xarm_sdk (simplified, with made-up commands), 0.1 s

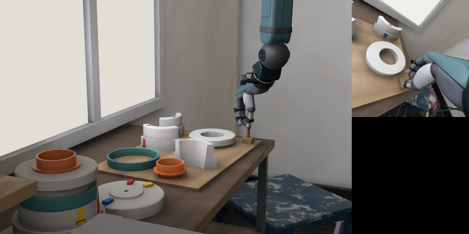R 524 -196 72, 1 0 -100, 91 -42 1, 20, tips 15 29 124, 21 64 125, 4 65 125. Base. Camera -305 912 404, 69 -69 -22, -71 -71 0
arm.set_servo_cartesian([524.3, -195.9, 71.9, 179.4, -0.4, 65.0])
arm.set_gripper_position(179)
arm.move_thumb(15.0, 29.2, 124.3)
arm.move_index(21.1, 64.3, 125.4)
arm.move_middle(4.1, 64.5, 125.4)
base.move(0.0, 0.0, 0.0)

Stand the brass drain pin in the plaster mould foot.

arm.set_servo_cartesian([522.7, -210.1, 69.8, 179.8, 0.2, 63.7])
arm.move_thumb(15.1, 29.7, 124.6)
arm.move_index(21.1, 63.8, 125.5)
arm.move_middle(4.2, 64.8, 125.4)
